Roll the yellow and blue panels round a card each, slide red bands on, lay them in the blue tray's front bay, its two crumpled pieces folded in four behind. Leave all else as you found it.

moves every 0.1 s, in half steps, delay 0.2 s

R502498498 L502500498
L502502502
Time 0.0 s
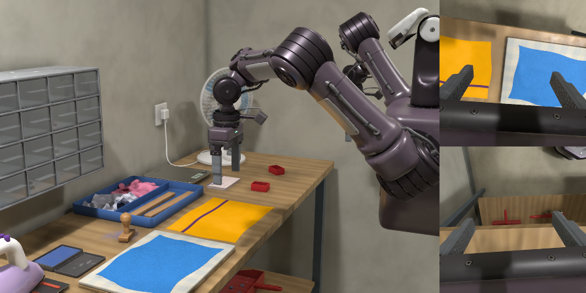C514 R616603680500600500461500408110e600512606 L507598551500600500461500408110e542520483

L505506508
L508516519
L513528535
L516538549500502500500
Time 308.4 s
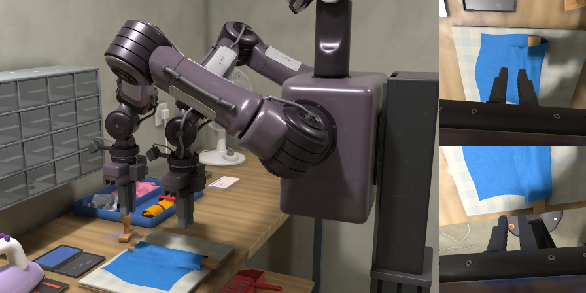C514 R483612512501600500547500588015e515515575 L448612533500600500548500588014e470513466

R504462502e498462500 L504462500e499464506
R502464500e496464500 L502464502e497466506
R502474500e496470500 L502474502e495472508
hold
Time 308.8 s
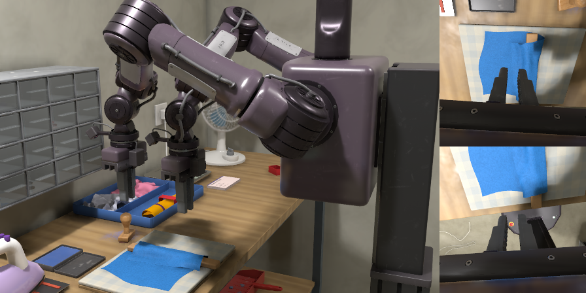C514 R483603512501600500548500588015e514506575 L448603533500600500548500588014e470505466

L504498500
hold
hold
hold
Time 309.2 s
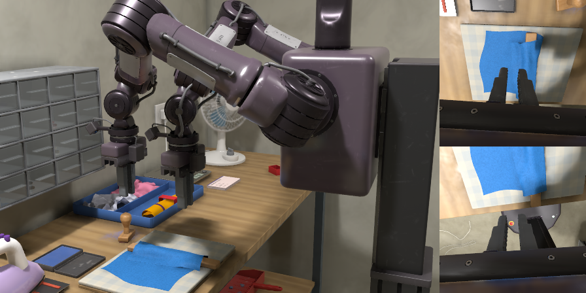C514 R483603512501600500547499588015e514504574 L448602533500600500548500588014e470503466

hold
B493504500
B482511499
B470519499
L509492489 B461526499
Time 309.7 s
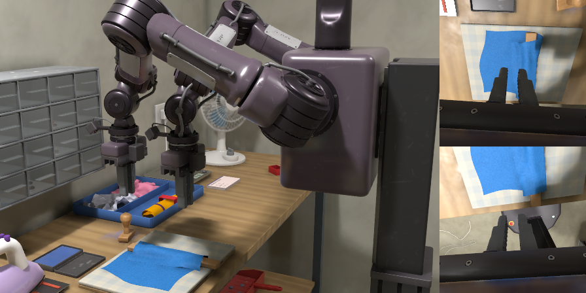C514 R484603512501600500548500588015e516504571 L448603532501600500548500588014e472503463

B454531499
B451533499
B452531499
B457528499
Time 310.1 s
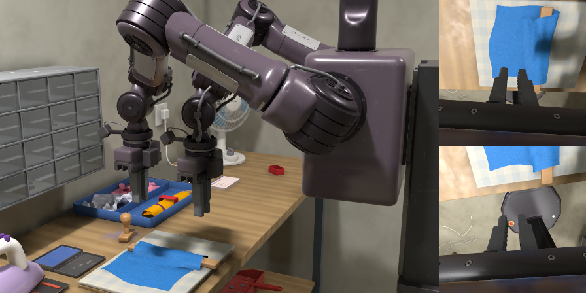C514 R497602493500600500548500588015e529504552 L462602513500600500548500588014e485503444

B465523499
B475516499
B488508499
hold
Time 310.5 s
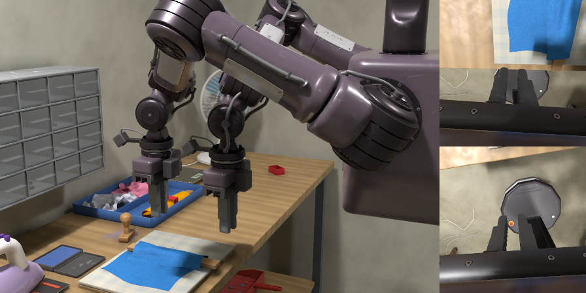C514 R509602475501600500548499588015e540504537 L473602496500600501549499587014e495503429

hold
hold
hold
L509494493500500502500
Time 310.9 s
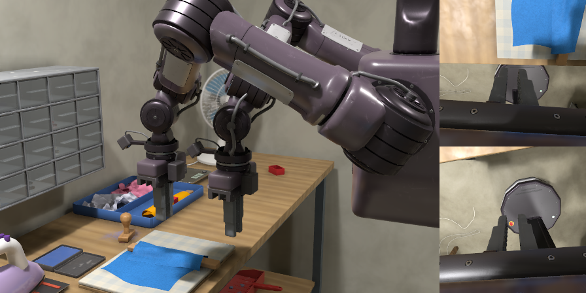C514 R509603475501600500548500588015e541504536 L473603496501600500549500587014e495503428

L508496495
hold
hold
hold
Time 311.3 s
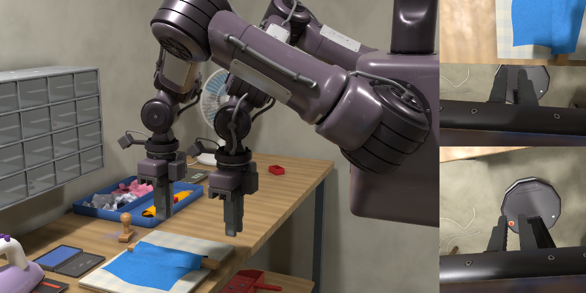C514 R510602474500600500548499588015e541504536 L474602494500600500549500587014e496503428

R502498502500500500503
R504498502496506502500
R504498504490510505504
R503500508489512507500
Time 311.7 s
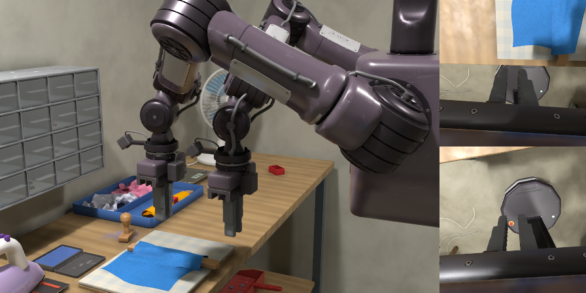C514 R509602474501600500549500587015e541504537 L474602495500600500549500587014e496503428

R501500510489514507505
R503500508487514507500
R503500508485516507500
R503500508485516507500
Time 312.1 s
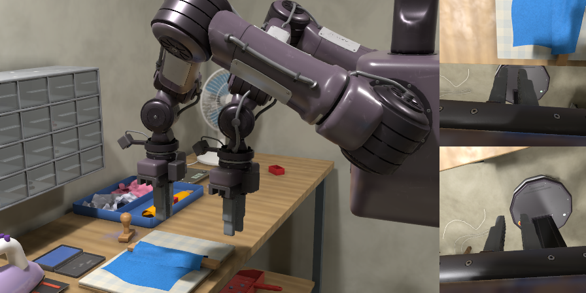C514 R509602476495600492557510582021e542506546 L474602495500600500549500587014e496503428

R501500508485518509505
R501502508485518509500
R501502510483518509500
R499502512483520509500
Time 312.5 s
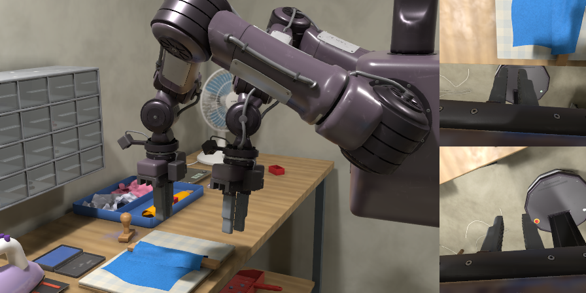C514 R509603477487597481566523572026e545510557 L474602495500600500549500587014e496503428

R499502512483522509504
R499504512481522510500
R499504512479522510500
R499502512479522510500
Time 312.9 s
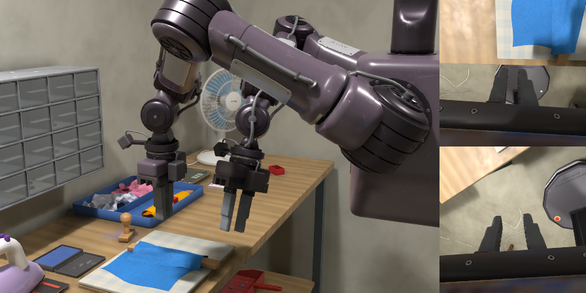C514 R508604480477593471574536557030e550516567 L474602495500600500549500587014e496503428

R497502512481522512504e532526543
R497504514481524512500e534526541
R497506514479524512503e536534541
R495506512477524512500
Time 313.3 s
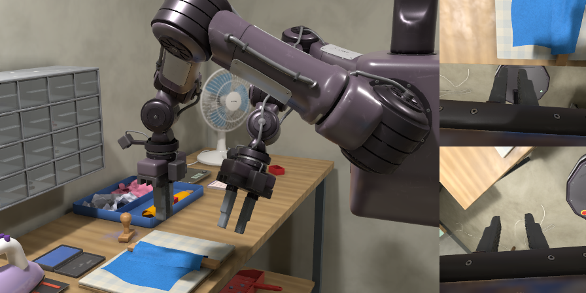C514 R507605483464585462579550537034e557522577 L474602495500600500549500587014e496503428

R495508514477524512500
R495510516479524512500
R495512516479526512504
R493512517477526512500
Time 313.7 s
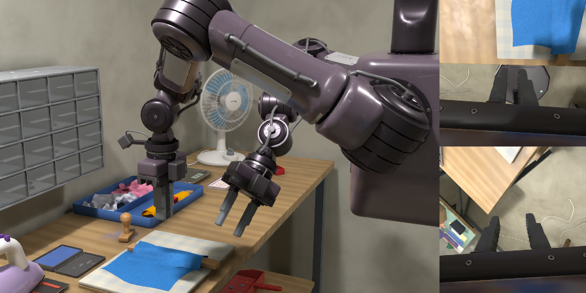C514 R506606487449574456578561512037e566531585 L474602495500600500549500587014e496503428

R495512516477526512500
R495514516477526514500
R497514516477526514503
R500516518475526512500e537552509
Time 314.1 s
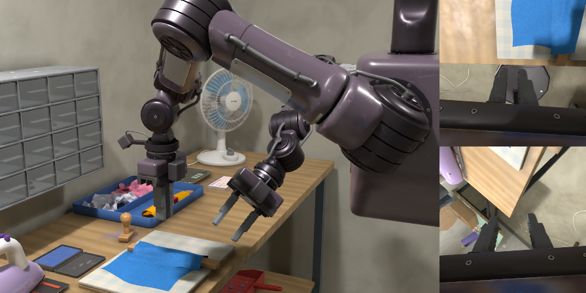C514 R504609491434562456573567486041e575543591 L474602495500600500549500587014e496503428

R500516518475526512500e526552502
R500518520477528514500e518556496
R502522520477528514500e521570490
R502524520477526514500e527578486
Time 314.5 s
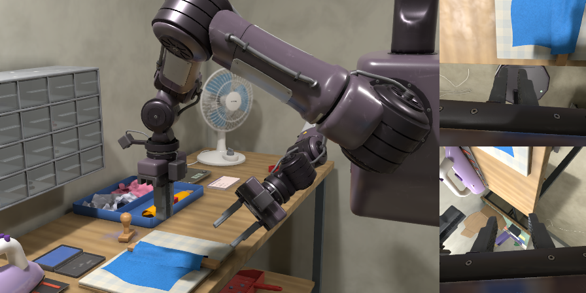C514 R504613495421548461561568460044e582555592 L474602495500600500549500587014e496503428

R504528522477526514500
R504528522477528514500
R504528522477528514500
R504528522477526514500
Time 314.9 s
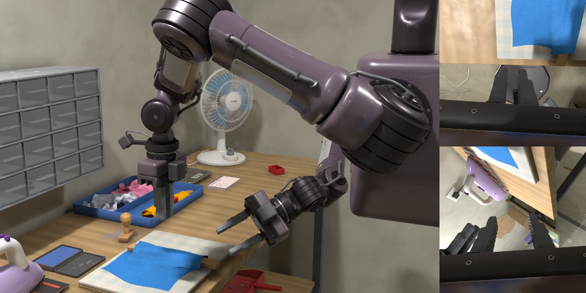C514 R505620500411534471545564438044e586571588 L474602495500600500549500587014e496503428

R504528520477526514500
R504526520477526512500
R504524518479524512500e523556462
R501522516479524512500e533556459
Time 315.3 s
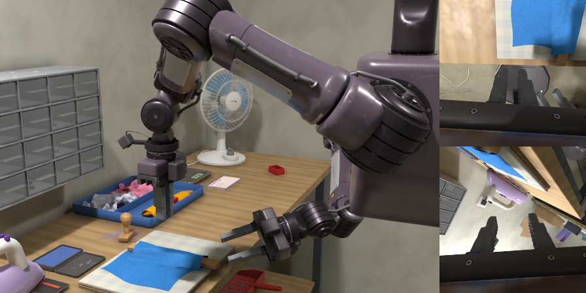C514 R505626505403521485525555420044e588584580 L474602495500600500549500587014e496503428

R503522516481524510500e531554457
R503520516481524510500e529548457
R501518516481522512500e528544455
R501518514481522512500e528540453
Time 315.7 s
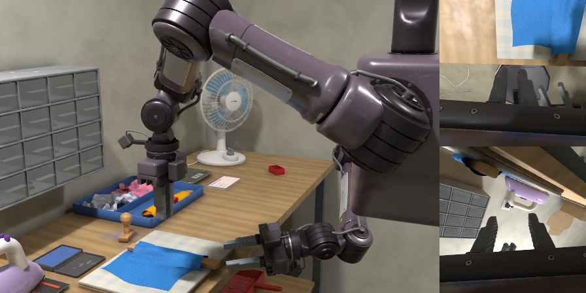C514 R505632509401512500505543410044e595596571 L474602495500600500549500587014e496503428

R501518512481522510500e526538452
R499518512483520509500e526534452
R499516512483520509500e526530452
R501514512485520507500e524528452
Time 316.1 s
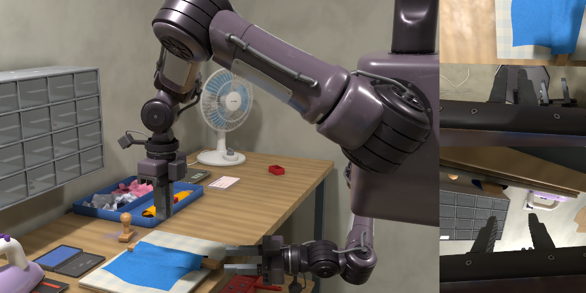C514 R505636512401505515487528405044e601604561 L474602495500600500549500587014e496503428

R501514512485518507500e522524452
R499514510485516507500e520522452
R499512508487516507500e518518452
R499512508487516507500e518516452
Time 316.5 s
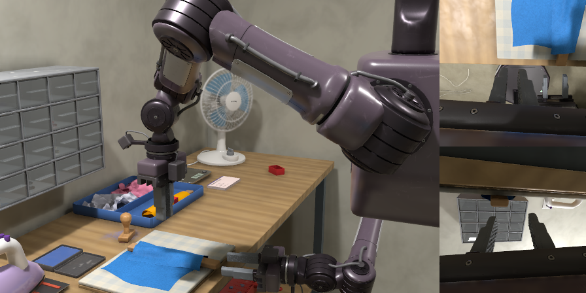C514 R505639515404502529472515405044e607610550 L474602495500600500549500587014e496503428

R499510508487514507500e516514452
R501508506489512507500e513512459
R501508506490512505500e505508465
Re500504480
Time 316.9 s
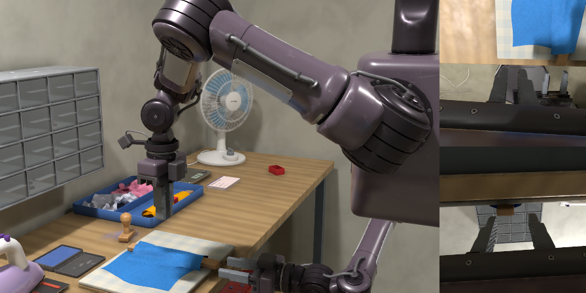C514 R504642517408500539461504408044e610613540 L474602495500600500549500587014e496503428

R502500500
hold
hold
hold
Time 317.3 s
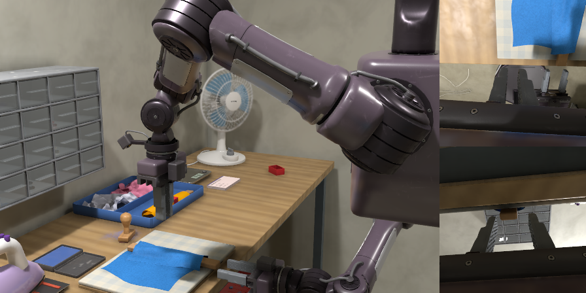C514 R504643518410500543457500410044e611613537 L474602495500600500549500587014e496503428

hold
R500498498
hold
R500498498
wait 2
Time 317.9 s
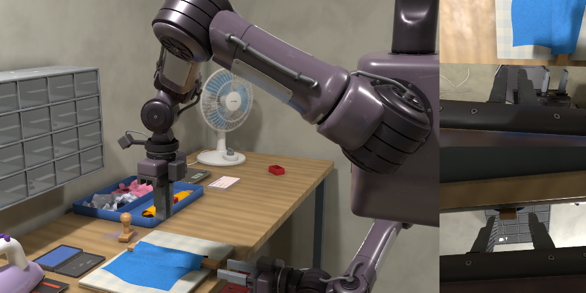C514 R504643517410500543457500410044e611613537 L474602495500600500549500587014e496503428

hold
R500498502
R497498506
R495498508500500500497e506500498
R495498508500500500497e508500495
R497498506e504500498
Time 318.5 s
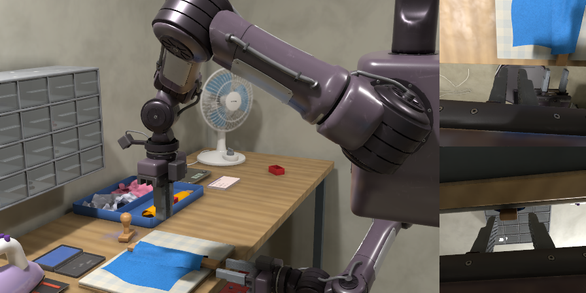C514 R503643519410500543457500410044e611613537 L474602495500600500549500587014e496503428

R495498506
R495500506
R493498507e500500498
R491498507500500502497e502502496
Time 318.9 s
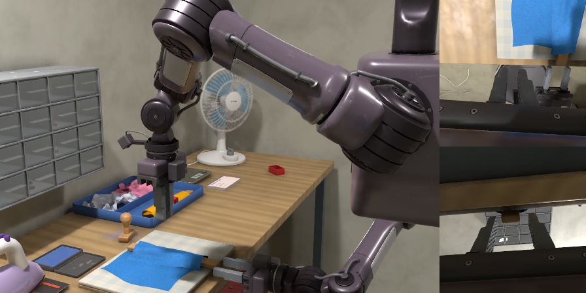C514 R501643520410500543457500410044e612613537 L474602495500600500549500587014e496503428

R492498505e500502496
R492500505500500500500e500500496
R492498503e501500494
R494500502e501500494
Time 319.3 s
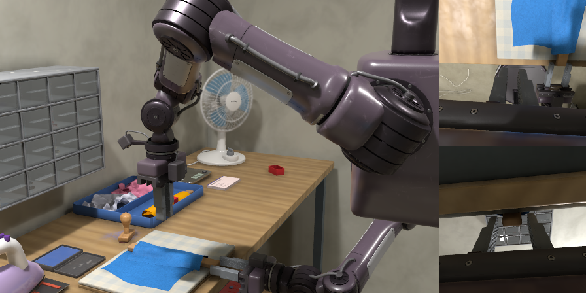C514 R499643522410500543457500410041e612613536 L474602495500600500549500587014e496503428

hold
hold
R502498500500500500493
hold
hold
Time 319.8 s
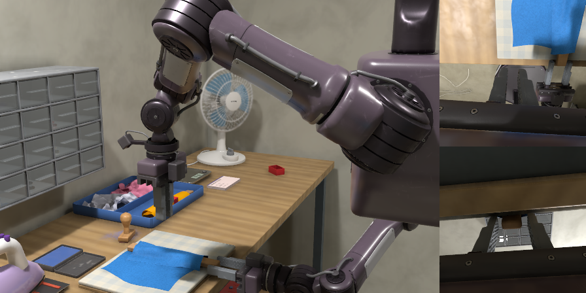C514 R498643522410500543457500410041e612613536 L474602495500600500549500587014e496503428

R502498500500500500493
hold
R502498498500500500493
hold
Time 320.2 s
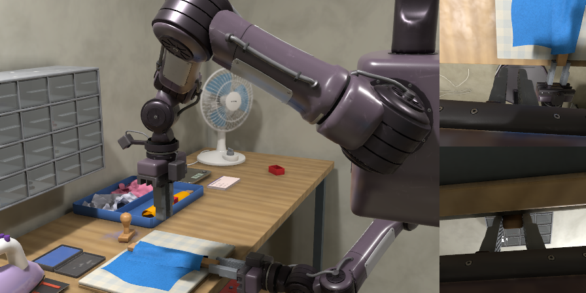C514 R498643522410500543457500410028e612613536 L474602495500600500549500587014e496503428

R502498500500500500493
R502500500500500500504
hold
hold
hold
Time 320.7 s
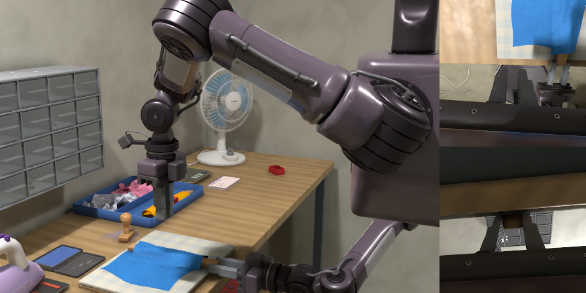C514 R498643522410500543457500410027e612613536 L474602495500600500549500587014e496503428

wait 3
R502496500508500497500
R502494502514500495500e504502496 L502500502500500500503
R502494502515502493500 L502502506500500502500
R504494502517502493500e505500494 L503504510502500502506
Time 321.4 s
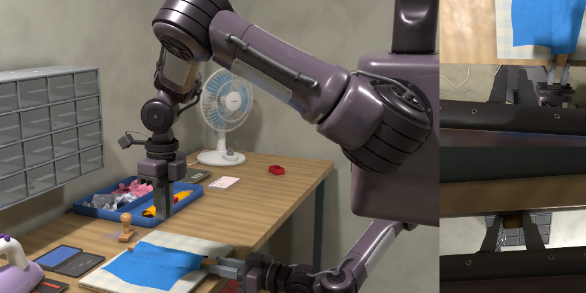C514 R498643522410500543457506410027e613613535 L474602495500600500549500587014e496503428

R504496502521502492500 L501504514502500502500
R504496502523502490500e503500494 L501506516502500504504
R504496504525502488500 L502508518
R504496504525502488500e505500494 L502510522502502504505
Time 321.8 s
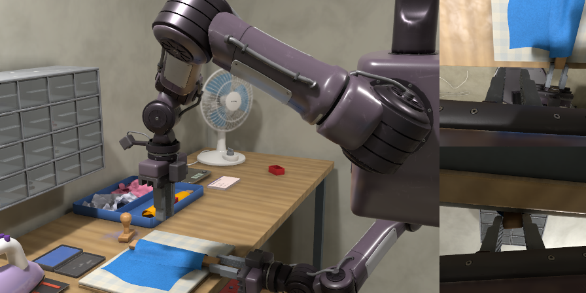C514 R499642523410499544457523413027e614614534 L474604498498600501549500587024e495504430

R504496504525502488500 L500512526502502506500
R504496502525502488500e503502492 L500512528502502506505
R504496502525504488500 L501514532502500506500
R504496504525504488500 L503514532504500506506
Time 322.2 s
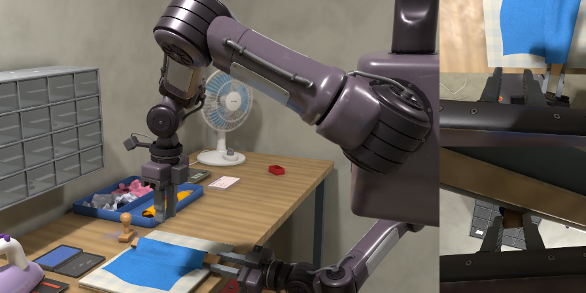C514 R499641524411499545459543420027e615614533 L474606504495600503550500587034e495506435

R504496504525502488500e502500496 L503516532504502506500
R504496504525502488500e507500489 L501514534502502506506
R504496502525502486500 L501516534502502506500
R504496502525502486500 L501514534504502506506
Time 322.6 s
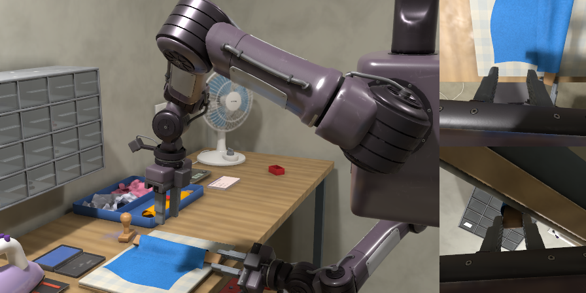C514 R500641524412499547462561431027e616614532 L473610511491599505551500586046e496509441

R504498504525502488500 L501514532504500506500
R502498504525504488500e499502494 L503516532504500506505
R502498502525504486500 L501516532504502506500
R504496502525502486500e503500492 L501514532502502506505
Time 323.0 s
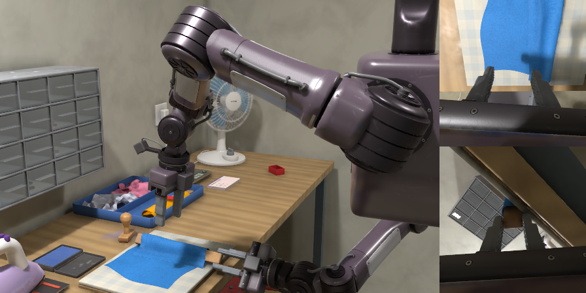C514 R500641525413499549468577445027e616614531 L473614519487599508551500586057e496512447

R504496504525502486500 L501512532502502506500
R504498504525502486500 L503512530504500506504
R502498502525502486500e499500494 L502512526504500506500
R502498502525502486500e507500487 L502510522502502504503
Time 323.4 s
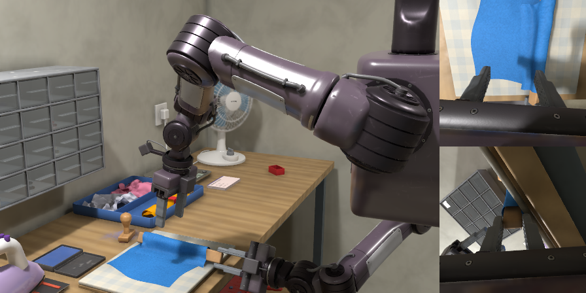C514 R501640526413499550477589461027e617614531 L473617526483598510552500585066e498515453

R504498502525502486500 L502508518502502504500
R504500502525502486500 L501508516
R504500502525502486500 L501506512502500502500
R502498502525502486500e498502494 L501504508
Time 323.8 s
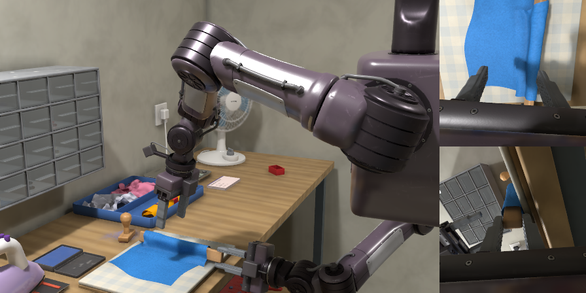C514 R501640527414499551487597479027e618614530 L473620531480597512553500585069e499518456

R502498502525504486500 L501500506500500502500
R504498502523504486500e501500490 L500500502500500502503
R504498500515502491500 L502498500
L502498498
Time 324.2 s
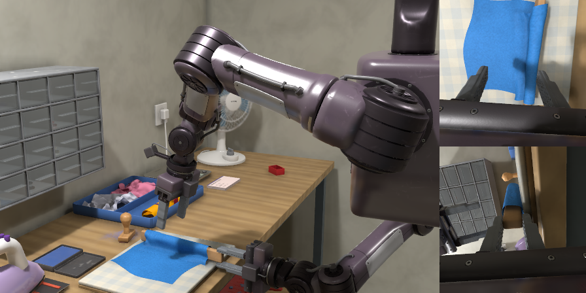C514 R502640528415499553498600498027e618614528 L473620533479597512553500585069e500519458

hold
R500498500
hold
hold
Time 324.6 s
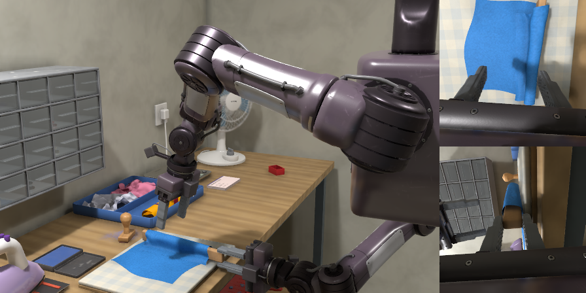C514 R502640528415499553499600500027e618614528 L473620533479597513553500585072e500519458

hold
hold
hold
L499498494
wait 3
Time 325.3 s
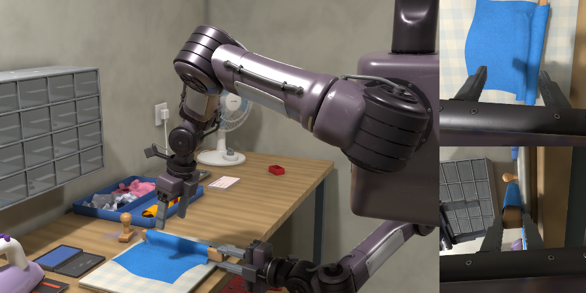C514 R502640528415499553499600500027e618614528 L473620532479597513553500585072e500519457

L502500498500494500500
L502502496502488498503
L502506496502480496500
L500508496501472494505
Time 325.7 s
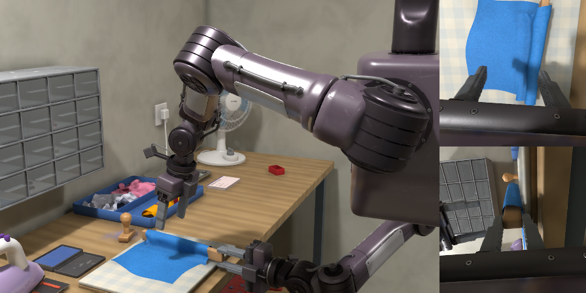C514 R502640528415499553499600500027e618614528 L473621532479597512549500587072e499519457

L500508496501468494500
L500508496502468496500
L500508496500468496500
L500508496499468494505
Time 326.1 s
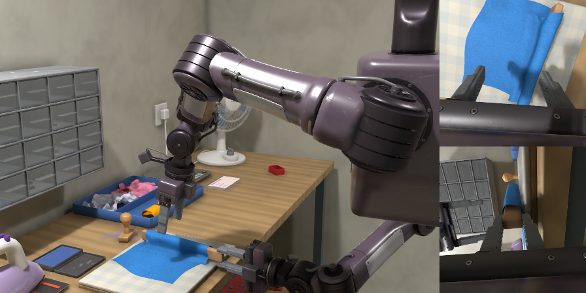C514 R502640528415499553499600500027e618614528 L472623532481598509528497596077e499523459

L502508496501468494500
L500508496501468494500
L500508496501468494500
L500508496502468496504
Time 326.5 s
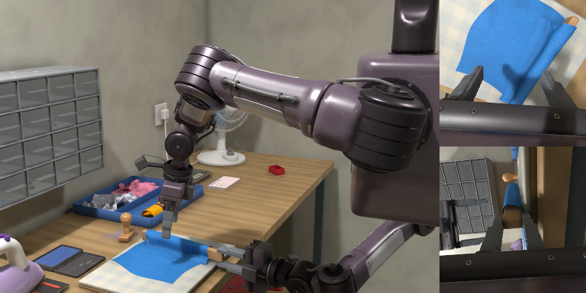C514 R502640528415499553499600500027e618614528 L472625531484599505503496600082e499527461

L500508496502468496500
L500508496501468494500
L502508496501468494500
L502508496499468494505e509516515
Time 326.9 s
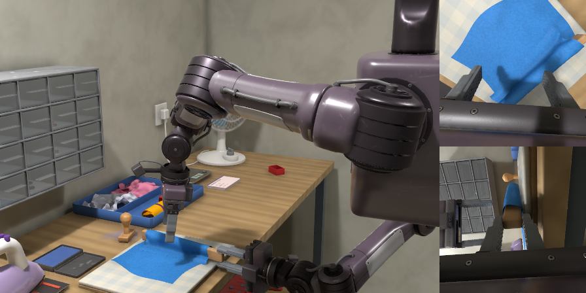C514 R502640528415499553499600500027e618614528 L471627531487599502478495597086e500531462

L500508496501468494500e509512513
L500508496501468494500e505516510
L500508496502468496500
L502508496502468496504
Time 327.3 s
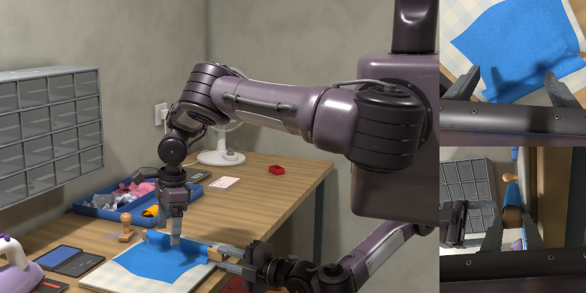C514 R502640528415499553499600500027e618614528 L471629531492600500455496589091e501534464

L502510496501468494500
L500508496499468494503
L500508496499468494500
L502508498502468496500
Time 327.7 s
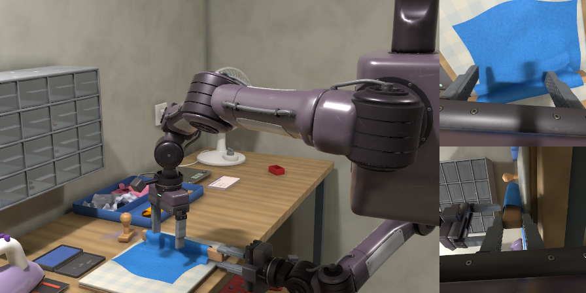C514 R502640528415499553499600500027e618613528 L471631530496600499434498575098e502538466

L502516496502474496500
L498524496502480496500
L498536496
L498544498
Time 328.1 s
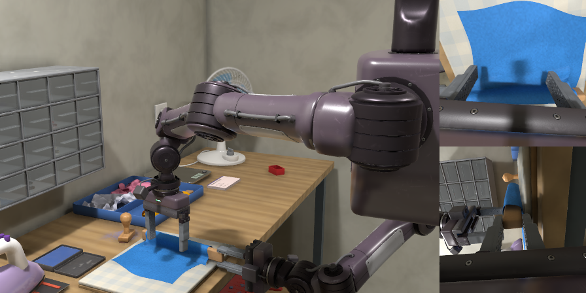C514 R502640528415499553499600500027e618613528 L470635530500600500420500560098e503543467

L500538498500500500500
L500524496
L500512496
L502506496
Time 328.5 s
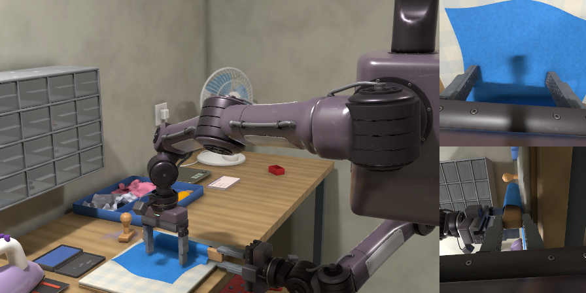C514 R502640528415499553499600500027e618613528 L470643530501600500419501559098e507549470

L504504496
L504504496
hold
hold
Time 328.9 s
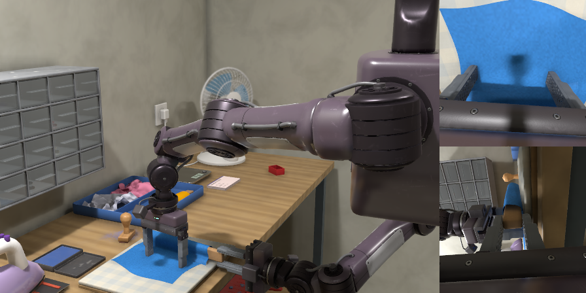C514 R502640528415499553499600500027e618613528 L469644530500600500419500559098e507550471

R500500500500498500500 L503504494500498500500
L503504492
R500498498500498500500 L503504488500496500500
R500498498500498500500 L503504486
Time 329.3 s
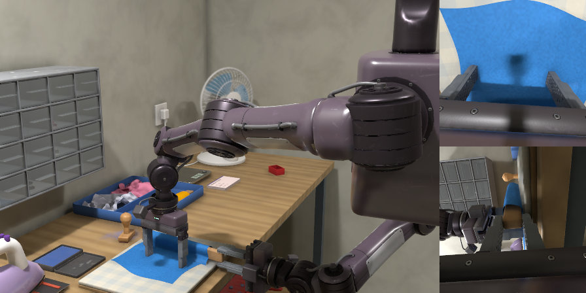C514 R502640528415499552499600500027e618613529 L469644530500600500419500559098e507550470

L503504484500496500500
R502498498500498500500 L501504484500494500500
R502498498500496500500 L500504482500494500500
R502500498502496500500 L500504482498494500500
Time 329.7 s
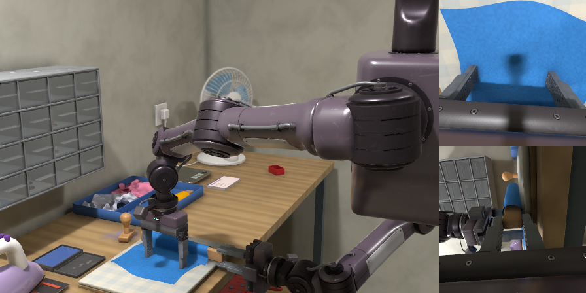C514 R502640528414499551499600500027e618613530 L469644529500600500417500556098e504549468

L500504482498494500500
R500498498500496500500 L500504482500494500500
L500504480500494500500
R500498498500496500500 L500504480498494500500
